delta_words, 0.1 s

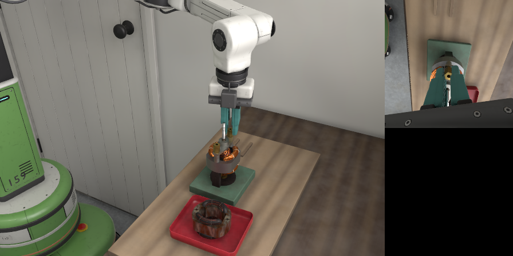R 76 511 790, 0 100 0, 97 0 -22, 12. Camera 677, -1 54 84, 100 3 0

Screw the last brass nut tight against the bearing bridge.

R up 1 cw 26 close 12
